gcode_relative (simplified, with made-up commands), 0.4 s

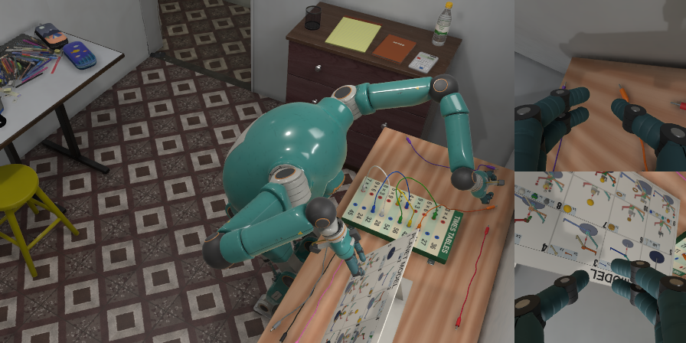R 368 -396 1079, 46 21 -86, -49 87 -5, 22, tips 0 -20 145, 12 19 146, -12 19 146. L 634 233 905, 42 67 -61, 30 -74 -60, 22, tips 0 20 145, 12 -19 146, -12 -19 147. Base. Camera 488 -1174 2193, -33 61 -72, 88 48 0

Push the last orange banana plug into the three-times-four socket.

T1 G91 G1 X0.0 Y0.0 Z0.0 A0.0 B0.0 C0.0 S21.4
T2 G91 G1 X11.4 Y20.5 Z-83.3 A-3.2 B-11.4 C5.2 S21.6
